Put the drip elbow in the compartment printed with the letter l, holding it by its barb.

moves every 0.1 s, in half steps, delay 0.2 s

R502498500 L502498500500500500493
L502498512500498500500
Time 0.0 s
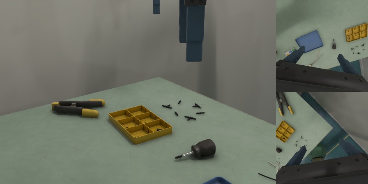C522 R518532511500600500506500600110e615496590 L521530365500600500506500600110e597494265

L499500533500494500480
L495506561500490500500
L491514586500484500487e447478563
L489526597500482500500e442478572
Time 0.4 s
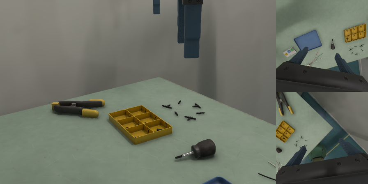C522 R518532511500600500506500600110e615496590 L520530369500600500503500600090e595493267

L491534597500482500487e440486572
R504496499 L492544592500482502500e442494572
L493548588500482502487e444498571
L492556582502482502500e446506567
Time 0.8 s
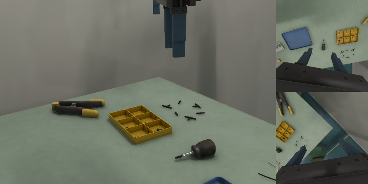C522 R517532512500600500506500600110e615496590 L518535387501600500492500600064e585489280

L492564580502482500487e444512567
L493570574502482500500e447518565
L494574568500482500487e449522563
L493582562500482502500e451528560
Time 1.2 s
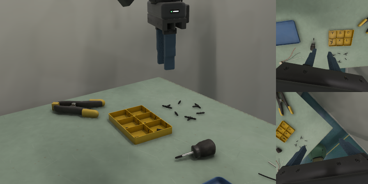C522 R518532512500600500506500600110e615496590 L515548405500600500479500598038e574488293

L494586554500482502500e454530556
L497592545502482502500e459536549
L499592535502482500500
L499586522500484500500
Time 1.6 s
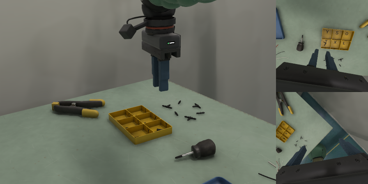C522 R518532512500600500506500600110e615496590 L513567420500600499464501593025e565492305

L500572512500486502500
L503552504500490502500
L506530501e488518512
L504512499e492508511
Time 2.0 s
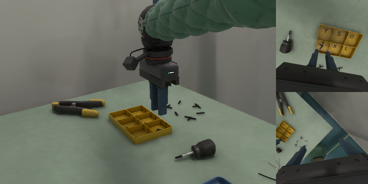C522 R518532512500600500506500600110e615496590 L513585424500600499454500589025e560498310

L504504499
hold
hold
L500498498
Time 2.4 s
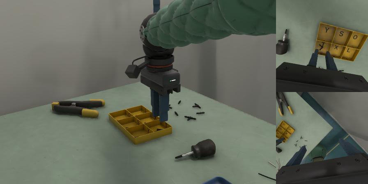C522 R518532512500600500506500600110e615496590 L513588425500600499453500588025e559499311

hold
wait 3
L504496497
L503494495
hold
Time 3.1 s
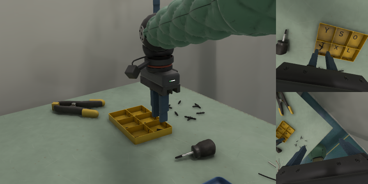C522 R518532512500600500506500600110e615496590 L513588425500600499453500588025e559499311

L504496497
hold
hold
L502508500
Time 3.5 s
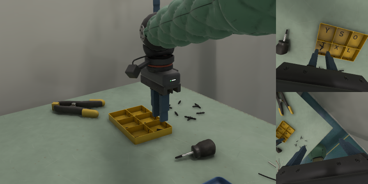C522 R518532512500600500506500600110e615496590 L513588424500600499453500588025e559499311

L505520503
L509528503
L509528503
L508522501
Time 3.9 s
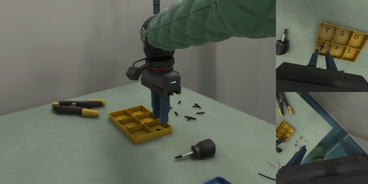C522 R518532512500600500506500600110e615496590 L514590425500600499453500588025e558500311

L506516501
L504508501
L504504499
hold
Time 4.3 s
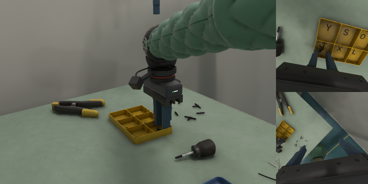C522 R518532512500600500506500600110e615496590 L515595426500600499453500588025e557503312

hold
L502498498502500500482
hold
hold
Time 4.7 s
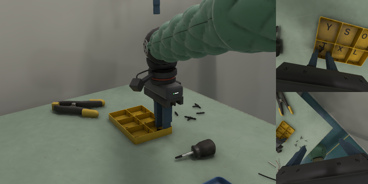C522 R518532512500600500506500600110e615496590 L515596426500600499453500588025e557503312

L502496500
L502496500500500500497
hold
hold
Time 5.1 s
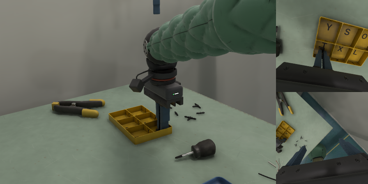C522 R518532512500600500506500600110e615496590 L515596426500600500453500588005e557504312

L502490498500500500508
L502482498
L502472498
L498464502e500488512
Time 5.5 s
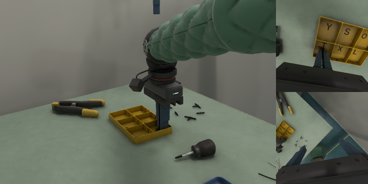C522 R518532512500600500506500600110e615496590 L515596426500600500453500588004e557504312

L489460518
L476462540
L461474563
L451486578
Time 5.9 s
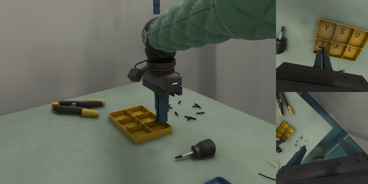C522 R518532512500600500506500600110e615496590 L514589427500600500453500588005e558500313

L453498576e465520590
L461504563e472518579
L474510540
L485512523
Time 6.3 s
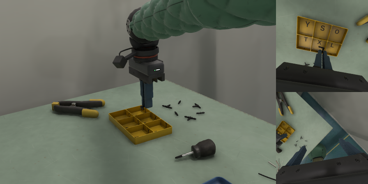C522 R517532512500600500506500600110e615496590 L505586442501600500453501588005e552501328

L495510509
L498504502
R502496498
L502498498
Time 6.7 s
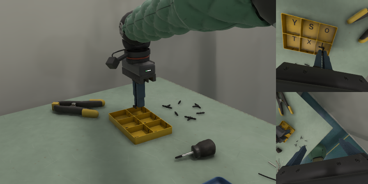C522 R518532512500600500506500600110e615496590 L501589448500600500453500588005e550503335

hold
hold
L502506498
L502516498
L502522498
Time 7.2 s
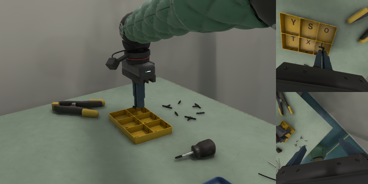C522 R518532512500600500506500600110e615496590 L500590449500600500453500588005e550503335

L502520498
L504516497
L504510497
L502504498
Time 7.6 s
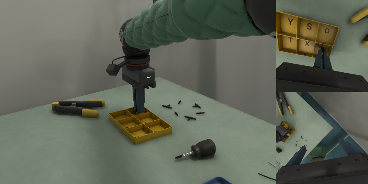C522 R518532512500600500506500600110e615496590 L500594448500600500453500588005e549505335

L500500498
L502500500
hold
hold
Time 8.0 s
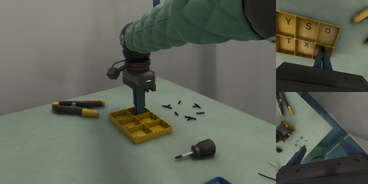C522 R518532512500600500506500600110e615496590 L500596448500600500453500588005e548506335

L502496498
L502496498500500500510
L502496498500500500508
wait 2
L502494498
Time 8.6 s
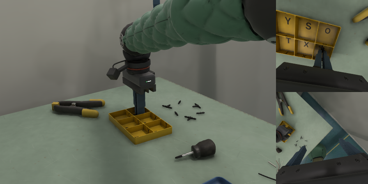C522 R518532512500600500506500600110e615496590 L501596448500600500453500588006e548507336

L502486498
L502472498
L504444499e505482507
L509420503500500500532e509470509
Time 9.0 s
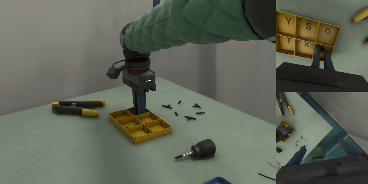C522 R518532512500600500506500600110e615496590 L500596448500600500453500588013e548506335

L517406507e512464510
L524404510500500500540e512464510
L528416512500500500538
L526440510
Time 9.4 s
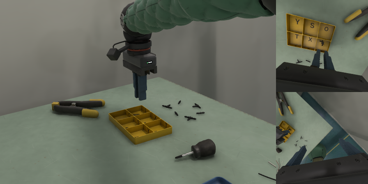C522 R518532512500600500506500600110e615496590 L502581449500600500453500588023e551499335

L517468505
hold
hold
L502498498
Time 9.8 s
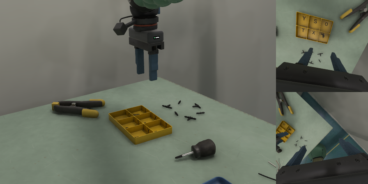C522 R518532512500600500506500600110e615496590 L506569452500600500453500588061e554492335

hold
hold
hold
hold
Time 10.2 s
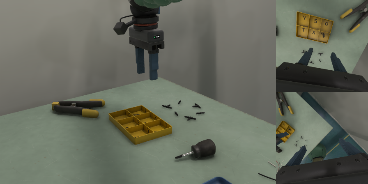C522 R518532512500600500506500600110e615496590 L507568452500600500453500588061e554492335

hold
hold
hold
hold
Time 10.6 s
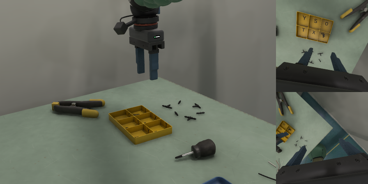C522 R518532512500600500506500600110e615496590 L507568452500600500453500588061e554492336

hold
hold
hold
hold
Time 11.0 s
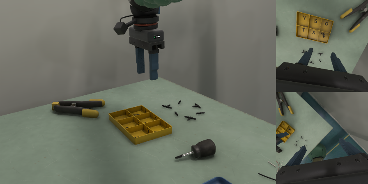C522 R518532512500600500506500600110e615496590 L507568452500600500453500588061e554492336

done
